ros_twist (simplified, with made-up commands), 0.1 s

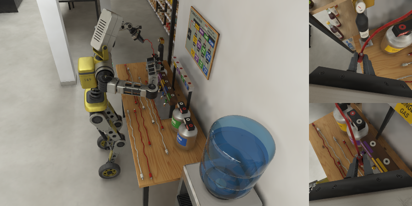R 450 67 275, 30 50 -81, 92 -38 10, 16. L 451 617 275, 65 -4 -76, -42 -85 -32, 16. Base. Camera 65 -1419 1321, 19 72 -67, 97 -22 4

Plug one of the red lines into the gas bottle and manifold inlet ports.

right_twist: {linear: {x: 0.130, y: 0.033, z: 0.119}, angular: {x: 0.48, y: -0.11, z: -0.19}}
right_gripper: {position: 0.000}
left_twist: {linear: {x: 0.126, y: 0.003, z: 0.119}, angular: {x: -0.39, y: -0.42, z: 0.45}}
left_gripper: {position: 0.000}
cmd_vel: {linear: {x: 0.000, y: 0.000}, angular: {z: 0.00}}
